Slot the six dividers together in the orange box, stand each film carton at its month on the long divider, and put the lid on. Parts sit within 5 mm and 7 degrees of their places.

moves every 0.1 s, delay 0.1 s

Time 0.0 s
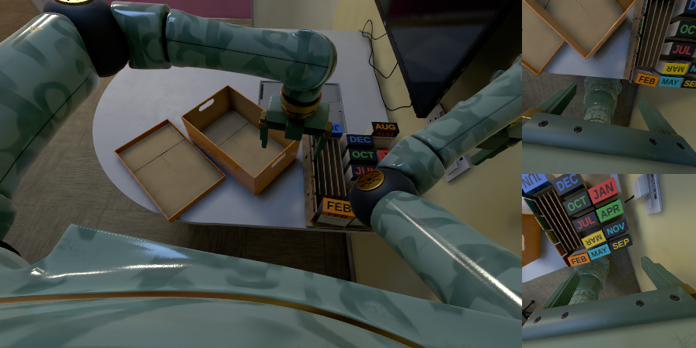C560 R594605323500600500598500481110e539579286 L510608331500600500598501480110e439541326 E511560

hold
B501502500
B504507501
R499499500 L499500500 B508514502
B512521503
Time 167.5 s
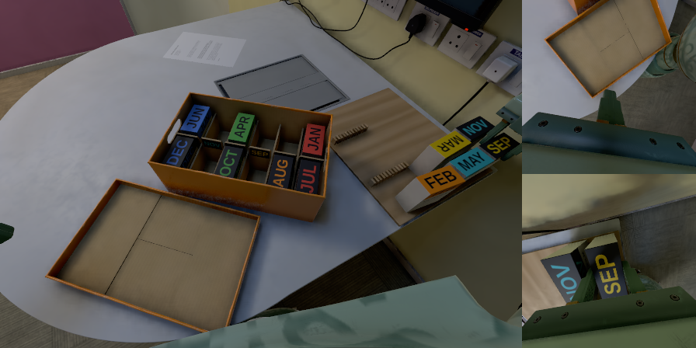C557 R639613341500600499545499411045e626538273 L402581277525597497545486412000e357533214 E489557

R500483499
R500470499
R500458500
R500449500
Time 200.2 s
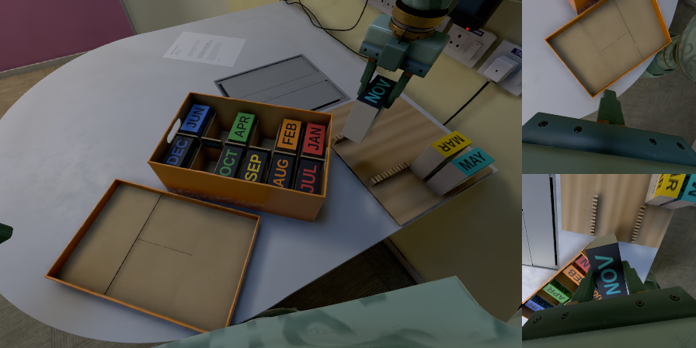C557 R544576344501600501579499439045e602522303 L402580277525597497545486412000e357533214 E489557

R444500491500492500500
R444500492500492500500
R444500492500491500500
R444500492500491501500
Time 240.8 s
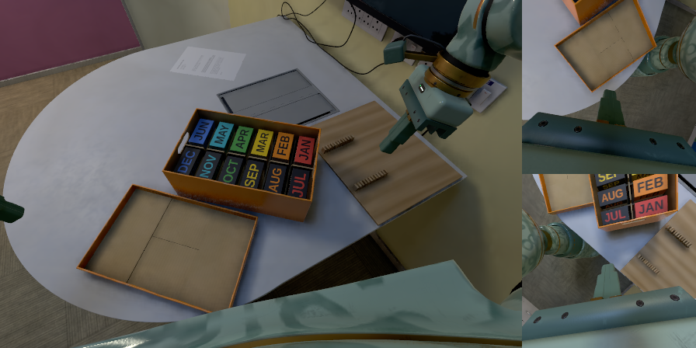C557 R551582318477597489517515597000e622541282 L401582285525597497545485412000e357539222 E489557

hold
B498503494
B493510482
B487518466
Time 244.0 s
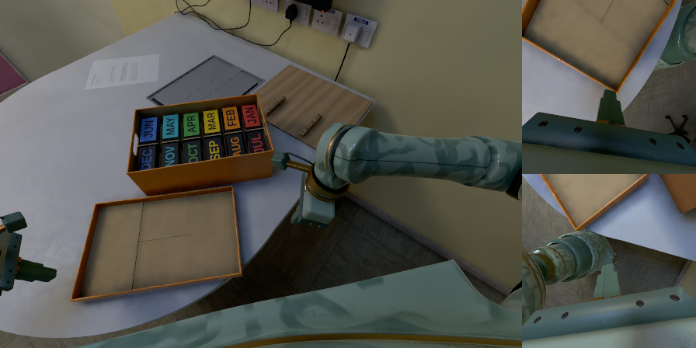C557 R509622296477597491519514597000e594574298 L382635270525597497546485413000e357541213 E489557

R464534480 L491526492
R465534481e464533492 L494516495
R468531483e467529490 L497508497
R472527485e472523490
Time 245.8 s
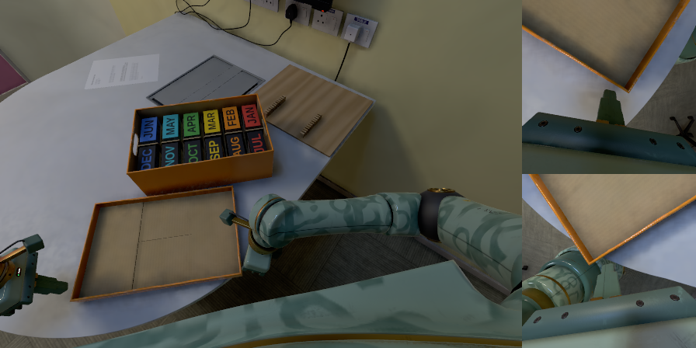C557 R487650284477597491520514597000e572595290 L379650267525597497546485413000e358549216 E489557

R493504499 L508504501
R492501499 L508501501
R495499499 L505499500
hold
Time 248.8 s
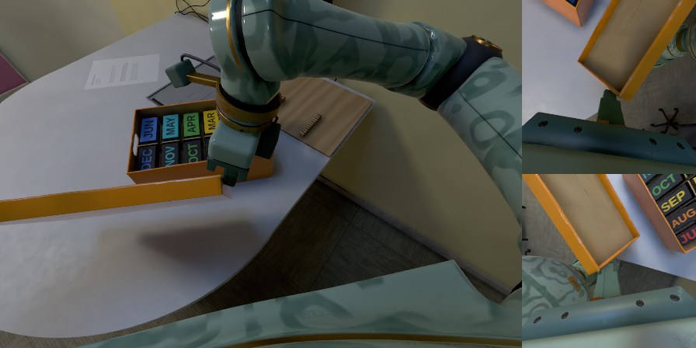C557 R482577298477597491520513597000e560547322 L380577283524597497546486412000e357534214 E489557

hold
R503499502 L506499502
R507500505 L512500505
R513501509 L519501509
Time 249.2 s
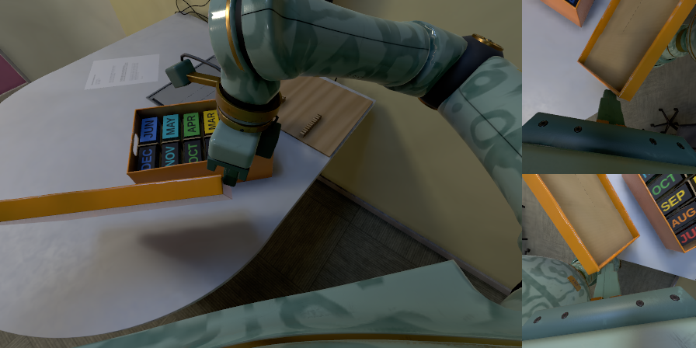C557 R483577299478597491520513597000e562547322 L381577284524597497546486412000e357535215 E489557

R519502512 L525501513
R526502516501500501500 L532502517
R531503519e535508490 L537503520e502514531
R534504521e537509487 L539503522501500498500
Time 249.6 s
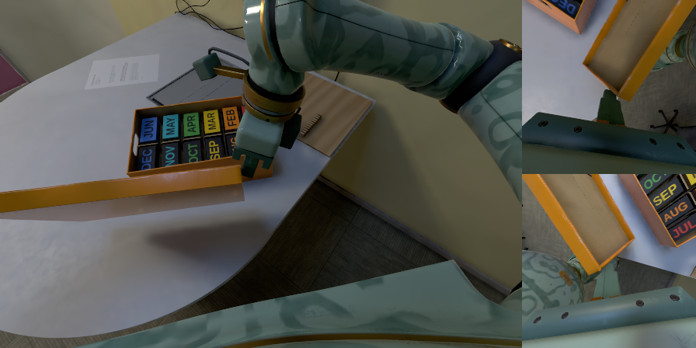C557 R492578305478597492520512597000e574549319 L391578290523597497546486412000e357540226 E489557

R534503520e536507486 L539502522
R529503518e530505487 L534503518
R523502514e523504489 L528502515
R516501510e516503491 L521501511
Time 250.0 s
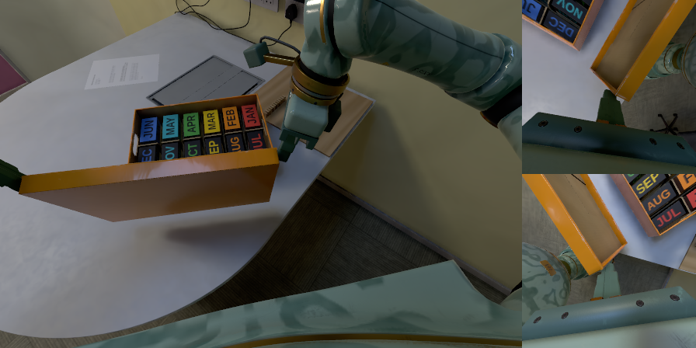C557 R505580313478597492520513597000e587551314 L404580298523597498546487412000e359545239 E489557

R511501506 L515500507
L509500503
hold
L503499500
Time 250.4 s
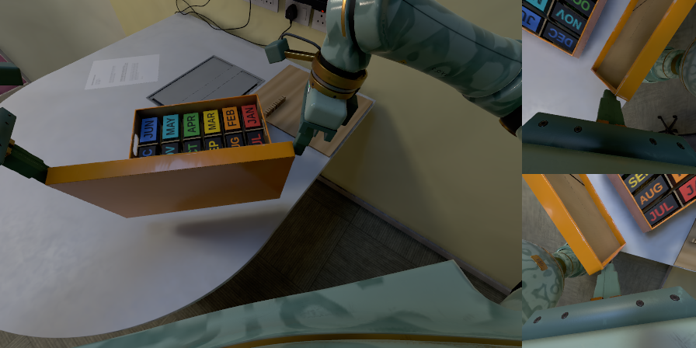C557 R510580316478597492520513597000e590551312 L409580301523597498546487412000e360546242 E489557

R499499499
R499499499
hold
hold
R497498504 L502498504
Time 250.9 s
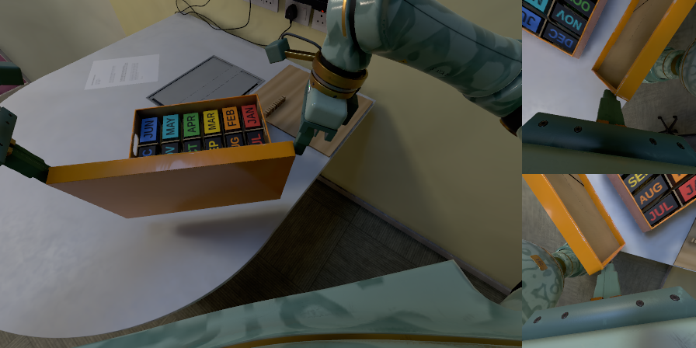C557 R510580316478597492520513597000e590551312 L409580301524597498546487412000e360546242 E489557

R496496510 L501496510
R495493519 L500494519
R494491526 L498492527
R492490532 L497490534
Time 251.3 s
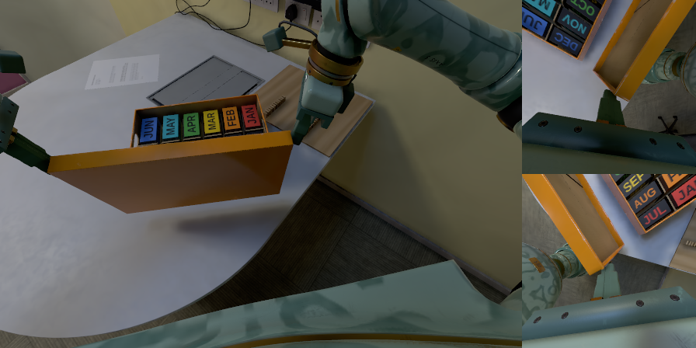C557 R509578323478597492520513597000e588549314 L407578308524597498546486412000e362546248 E489557

R492490536 L497489537
R492490537e481497509 L497489538
R491490538501500501500e480498509 L497490539501500499500
R491493538504500501500e481501507 L497493539504500500500
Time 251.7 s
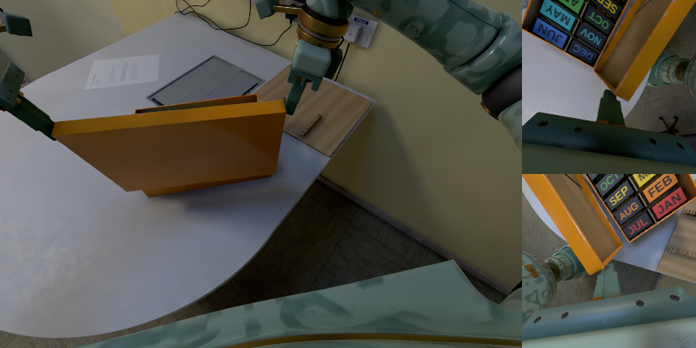C557 R506574339478597492520513597000e580547317 L405574324524597497546486412000e368544261 E489557

R492497538508501502500 L497497540508500500500
R493500538509501503500 L499500540510500500500
R494502538510500503500 L500502539510500500500
R496505535509500503500 L502504537510500500500
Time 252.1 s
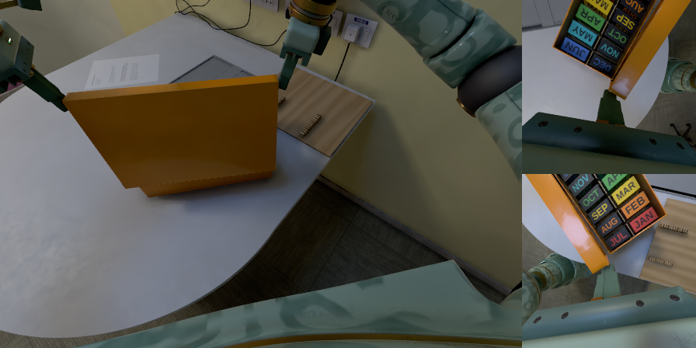C557 R504574354477597501520504598000e575548319 L403574338522597506546495411000e374546268 E489557

R498506531508500502500 L504506532509500500500
R499505522506500502500 L505505523507500500500e514511512
R499503514505500502500 L505502516505500500500
R498501507 L504501508
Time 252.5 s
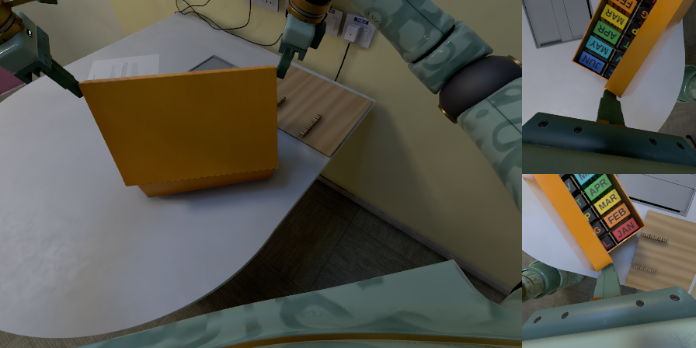C557 R504577366476596511520494598000e571552319 L403577351521597516546505411000e381550275 E489557

hold
R499498499
hold
hold
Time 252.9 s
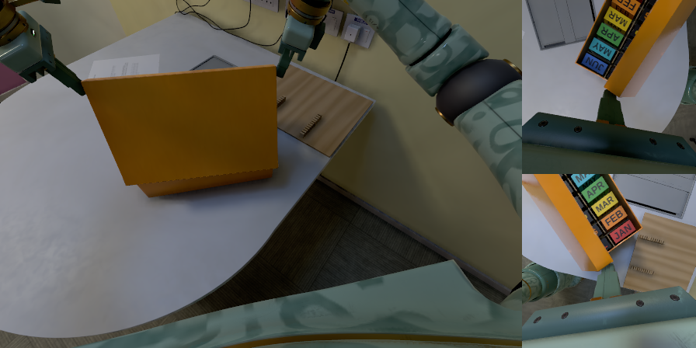C557 R504577367475596512520493598000e571553319 L403577351520596517546506411000e381551276 E489557

hold
R497501505501499501500e494505500 L503502504502500499500
R495504513503499501500e488508501 L502506510503499499500
R492509523505498501500 L499512517504498499500
R489513531506497501500 L497517523506498499500
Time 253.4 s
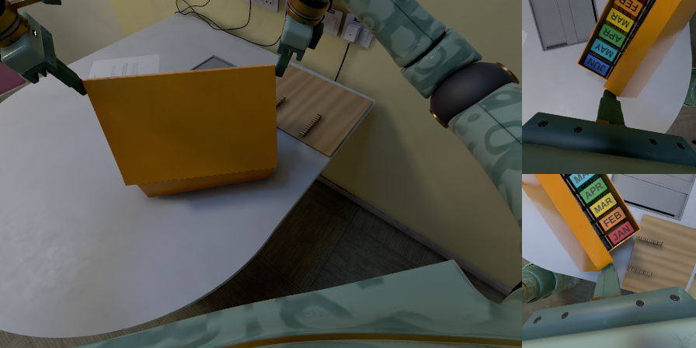C557 R503579370475596514519491598000e566555319 L402579354520596520547508412000e383552277 E489557

R487517535508497502500 L496522527508498499500
R487520536510498502500 L496525529510498500500
R488525533511499503500 L496528530511499500500
R490528530511499503500 L497530530511500501500
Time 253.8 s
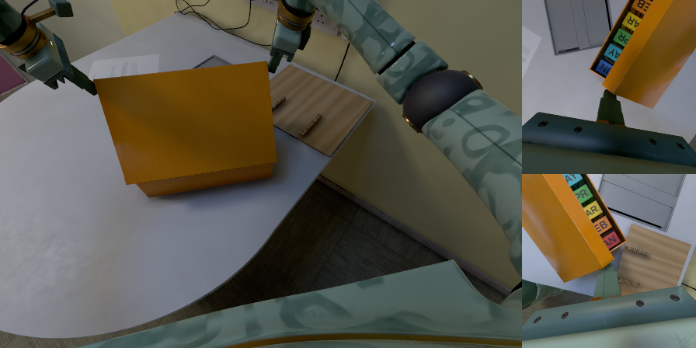C557 R499587385474594523516481597000e557559319 L399588365518593531550518415000e388558279 E489557

R491531527512499503500 L498532529511500501500
R491532524512500503500 L499532527512500501500
R492533520511500504500 L499533522512500501500
R493530516510500504500 L500530518510500501500
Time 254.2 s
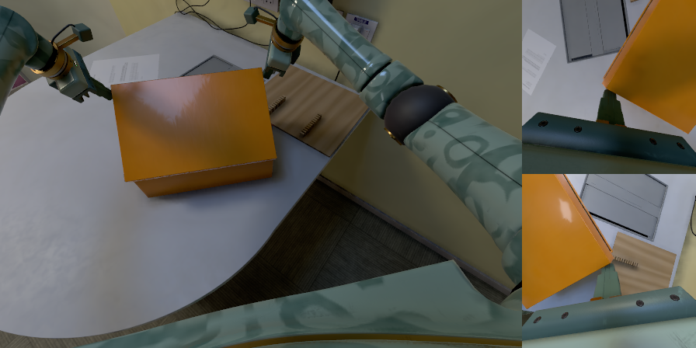C557 R497601396471589537516467593000e554564317 L396602376516588544549531419000e393563280 E489557

R494523510508500503500 L501524513508500501500
R495515506505499502500 L502516509506500501500
R496507502503499501500 L502507505
L503502502
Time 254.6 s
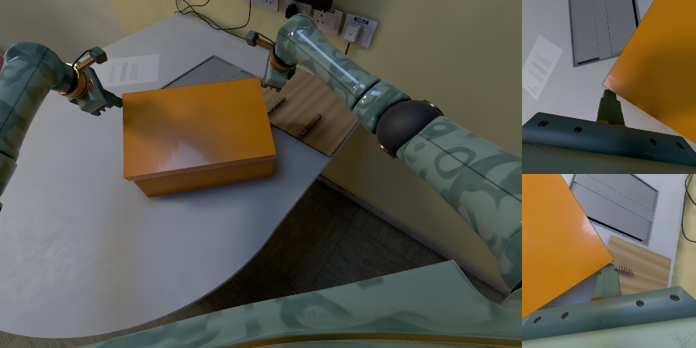C557 R496610401469584544516459590000e552568316 L395611381514584552548540422000e396566281 E489557

hold
hold
hold
R496500500501500502500 L502500501502500499500
R495502501503499502500 L502503502504500499500
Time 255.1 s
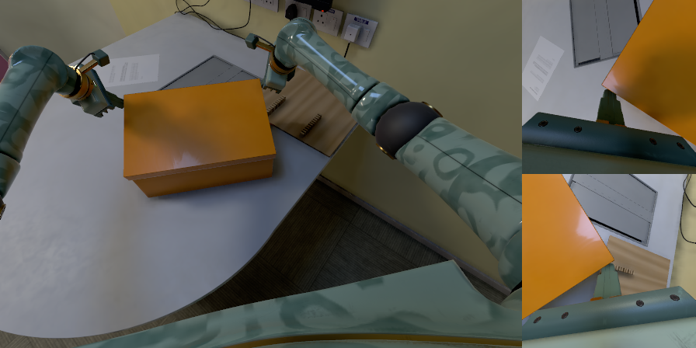C557 R496611401470584545517458589000e553568315 L395612381514584552548540422000e396567280 E489557

R494505503505499502500 L502506504505500500500
R494507504506499502500 L502507505506500500500
R494509504505499503500 L502508505506500500500
R494510503504499502500 L502510505505500500500
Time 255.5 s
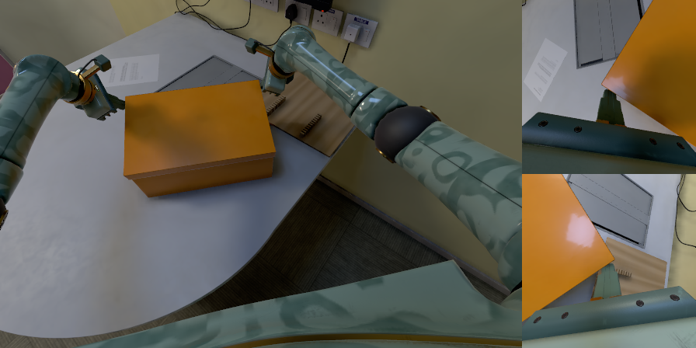C557 R495614403468580551517452586000e553570314 L395615383513581558549546426000e396570279 E489557

R495511502 L503511505
R495512501 L503512504
R495514501 L503513504
R495513500 L503513503
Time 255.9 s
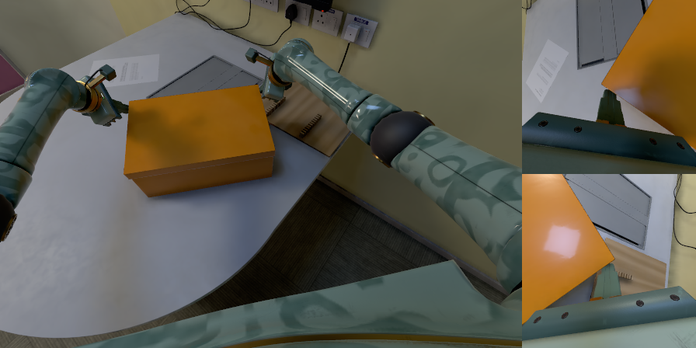C557 R495618404468579553517450585000e551571314 L394620384512579560548548427000e397571279 E489557

R496512499 L503512502
R496510498 L503510501
R496505498 L504506500
R495502498 L504504500
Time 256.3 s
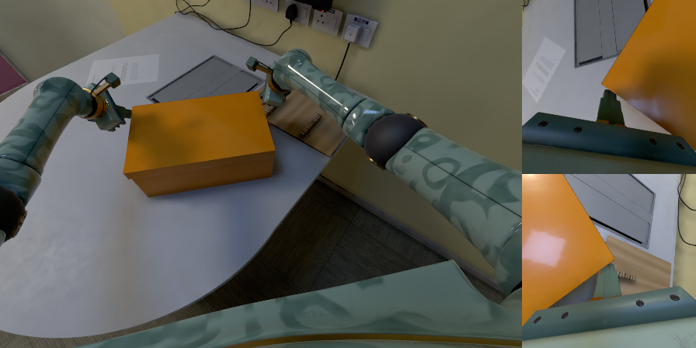C557 R495624405468578553517450585000e549572313 L394625384512578561549549427000e400571281 E489557

hold
hold
hold
R501500499 L498501500
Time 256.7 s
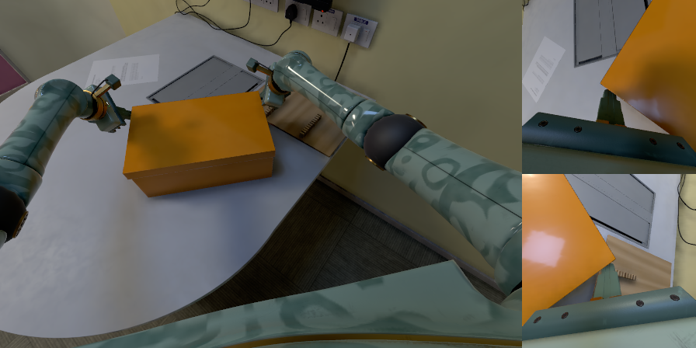C557 R495624405468578553517450585000e549572313 L394625384512579561549549427000e400571281 E489557

R508498500 L492499498
R515491500 L487492494
R518481497 L486481490
R517469490 L487469484
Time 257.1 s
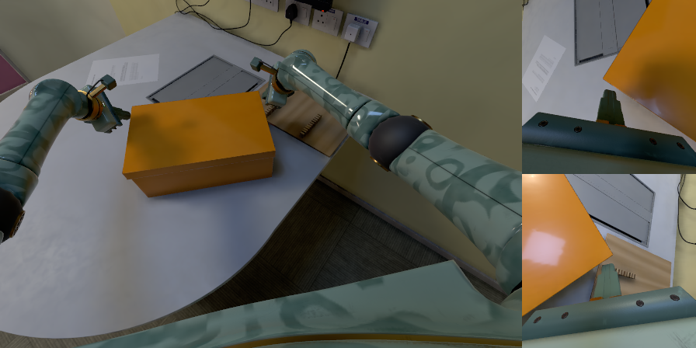C557 R499622404467578552517450585000e555573313 L390623383513579560548548427000e396571278 E489557

R517461484500500501540 L490461479500501500540
R518461475500500500540 L493461470500501500540
R519464468500500500540 L495466462500500500540
R519470463500500500520 L497471459500500499523
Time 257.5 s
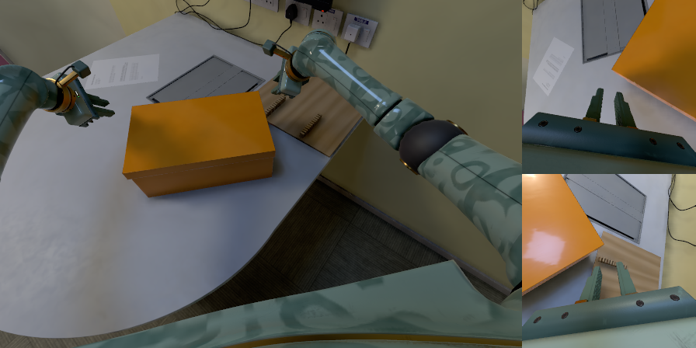C557 R505609399467578553517450585040e566574311 L387610375513578561548549427036e386572269 E489557

R517475465e537497489 L498475461
R513482473 L499482470e478493473
R508489482499499500500 L500488480
R503495491 L500495490
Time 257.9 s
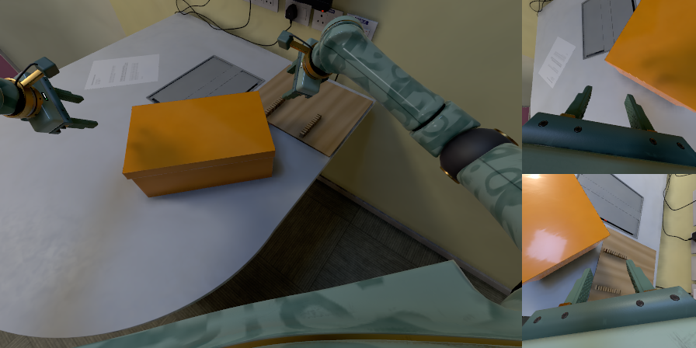C557 R512598385467578554518449584060e581573307 L385599360513578561548549428059e375571256 E489557

R501498497
hold
hold
hold
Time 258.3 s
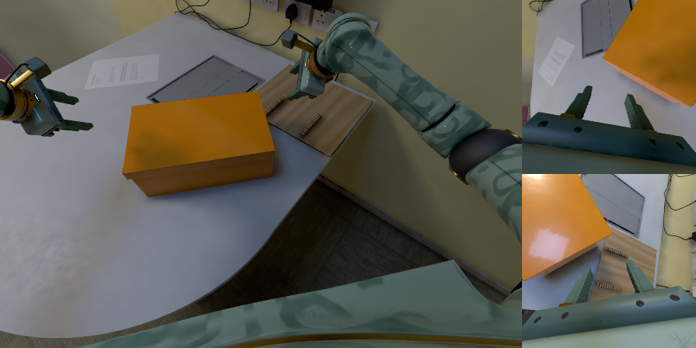C557 R513597383466578553517450585060e583573306 L385598357513578561548548427059e373570253 E489557

hold
hold
hold
hold
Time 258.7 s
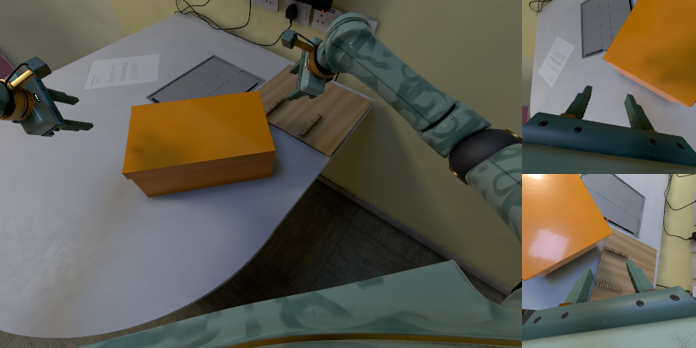C557 R513597383466578553517450585060e583573306 L385598357513578561548548427059e373570253 E489557

L500499499
hold
hold
hold
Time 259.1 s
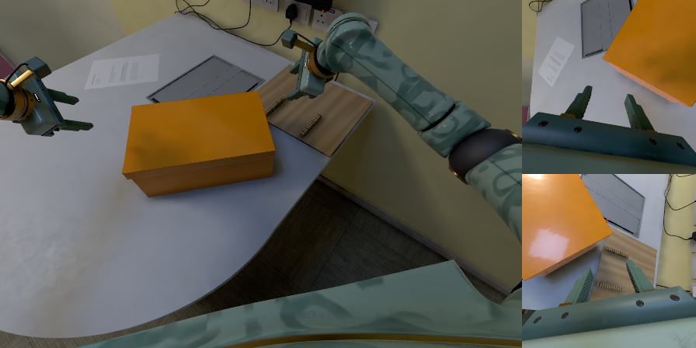C557 R513597383466578553517450585060e583573306 L385598357513578561548548427059e373570253 E489557

done
